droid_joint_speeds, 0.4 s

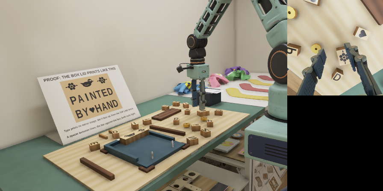R joints 35 29 14 109 -9 43 -81, 456 -185 77, 1 1 -100, 90 -43 0, 48. Torso joints 295. Base. Camera -134 728 379, 70 -68 -22, -71 -70 -8

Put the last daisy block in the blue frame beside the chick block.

[0.11, 0.06, -0.04, -0.08, 0.01, 0.02, -0.09, 0.65, 0.000, 0.000, 0.000, 0.000]
